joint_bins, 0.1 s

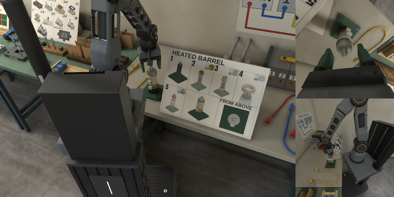R joints 25 9 141 0 30 137, 321 -121 984, 0 0 -100, -32 95 0, 66. Torso joints 575. Base. Camera -715 -283 1769, 71 14 -69, 10 -99 -10

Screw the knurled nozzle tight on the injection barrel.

128 118 125 128 141 93 255 128 128 128 128
